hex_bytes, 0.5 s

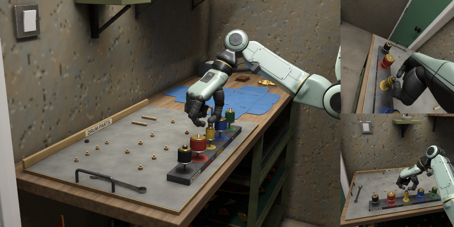R 111 419 1168, 1 100 -1, -83 0 -55, 3, tips 22 41 128, 24 73 131, 8 52 89, -13 48 80. Base. Camera 514, 0 31 95, 100 -1 0

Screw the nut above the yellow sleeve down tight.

87578380A800800800FC28008008008008008008008008008008008007FD800800
